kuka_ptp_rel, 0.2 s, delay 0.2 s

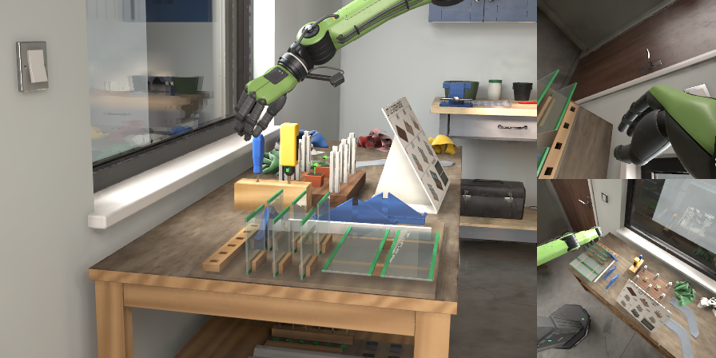R joints -48 87 41 21 76, 274 -838 259, -3 -47 -88, 99 -16 6, 21, tips 15 28 125, 23 64 126, 6 65 126, -10 40 66. Torso joints 855. Base. Camera 1577 -163 451, -88 -43 -19, -44 90 0

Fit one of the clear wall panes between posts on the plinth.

PTP_REL {A1 0.47, A2 -1.15, A3 -0.60, A4 0.38, A5 6.13}
GRIP(16.2)
